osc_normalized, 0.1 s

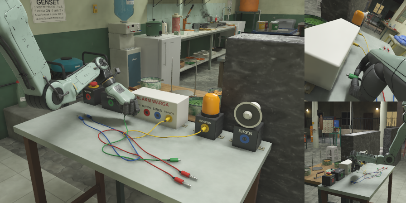R 612 7 37, 20 -2 -98, -8 -100 1, 0, tips 22 41 128, 25 67 130, 8 54 74, -13 53 66. Base. Camera -248 -730 524, 76 54 -35, 58 -82 0

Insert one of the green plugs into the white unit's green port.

[0.000, 0.000, 0.000, 0.003, 0.026, -0.002, 1.00, 0.000, 0.000, 0.000, 0.000, 0.000, 0.000, 0.000, 0.000, 0.000, 0.000, 0.000, 0.000, 0.000, 0.000, 0.000]
